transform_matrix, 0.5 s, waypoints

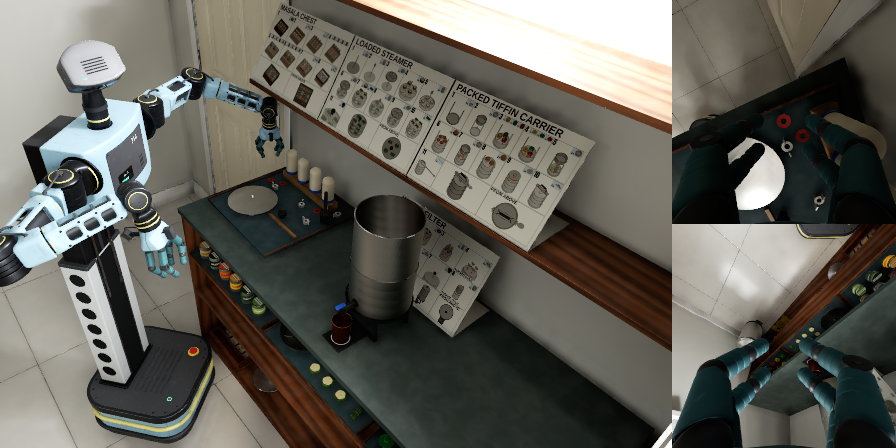R 383 -308 358, 29 0 -96, 0 100 0, 30, tips 18 -23 131, 19 23 131, -19 23 131, -19 -24 131. L 349 650 147, -7 14 -99, 90 43 0, 42, tips 18 30 131, 19 -29 131, -19 -30 131, -19 29 131. Base. Camera 949 -1226 1317, -12 77 -62, 98 19 5
right matrix: -0.957 0.000 0.290 0.383 0.000 1.000 -0.001 -0.308 -0.290 -0.001 -0.957 0.358; gripper: 0.030; thumb: 0.018 -0.023 0.131; index: 0.019 0.023 0.131; middle: -0.019 0.023 0.131; ring: -0.019 -0.024 0.131
left matrix: -0.426 0.902 -0.068 0.349 0.891 0.431 0.143 0.650 0.159 0.000 -0.987 0.147; gripper: 0.042; thumb: 0.018 0.030 0.131; index: 0.019 -0.029 0.131; middle: -0.019 -0.030 0.131; ring: -0.019 0.029 0.131
base: 0.000 0.000 0.000

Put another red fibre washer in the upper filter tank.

right matrix: -0.957 0.000 0.290 0.383 0.000 1.000 0.000 -0.308 -0.290 0.000 -0.957 0.358; thumb: 0.018 -0.024 0.131; index: 0.019 0.024 0.131; middle: -0.019 0.024 0.131
left matrix: -0.426 0.902 -0.068 0.351 0.891 0.431 0.143 0.648 0.159 0.000 -0.987 0.029
